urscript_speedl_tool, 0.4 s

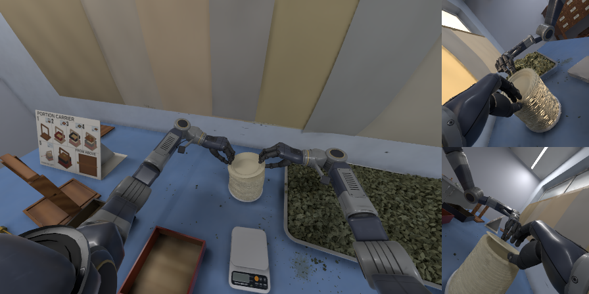R 174 450 434, -71 68 18, -66 -74 17, 21, tips 15 30 124, 24 65 125, 6 65 126, -10 40 66, -21 39 59. L 30 478 472, 48 87 -12, -84 50 21, 3, tips 15 -38 125, 24 -56 126, 7 -56 126, -10 -40 66, -21 -39 59. Base. Head 15 40. Camera 1392, 0 65 76, 100 0 0

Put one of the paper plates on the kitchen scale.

speedl(in_tool([0.000, -0.005, -0.005, -0.58, -0.01, -0.01]), a=5) # right
rq_move(198) # right
set_thumb([0.000, 0.000, 0.000]) # right
set_index([0.000, 0.000, 0.000]) # right
set_middle([0.000, 0.000, 0.000]) # right
set_ring([0.000, 0.000, 0.000]) # right
set_little([0.000, 0.000, 0.000]) # right
speedl(in_tool([-0.001, -0.001, 0.000, 0.00, 0.00, 0.00]), a=5) # left
rq_move(249) # left
set_thumb([0.000, 0.000, 0.000]) # left
set_index([0.000, 0.000, 0.000]) # left
set_middle([0.000, 0.000, 0.000]) # left
set_ring([0.000, 0.000, 0.000]) # left
set_little([0.000, 0.000, 0.000]) # left
set_base([0.000, 0.000, 0.000])
set_head([0.00, 0.00])
